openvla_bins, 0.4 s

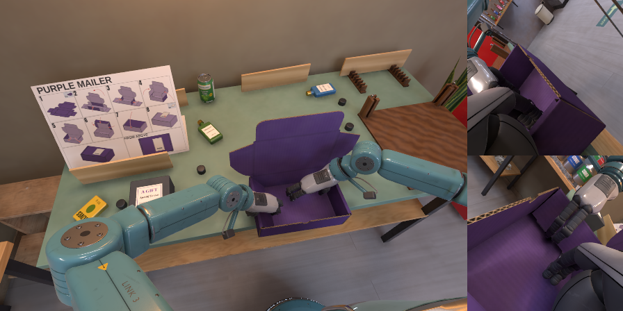R 230 124 767, 0 47 88, -99 13 -7, 81, tips 14 -1 125, 20 95 125, 4 95 125. L 83 170 728, 1 44 90, -99 13 -6, 45, tips 15 -20 125, 21 -81 126, 5 -80 125. Base. Camera 1517, -4 -59 -81

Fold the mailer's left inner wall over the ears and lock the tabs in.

128 128 128 128 128 128 217 128 128 128 128 128 128 128 128 128 125 130 130 128 132 125 22 130 108 120 128 142 125 128 138 126 128 128 128
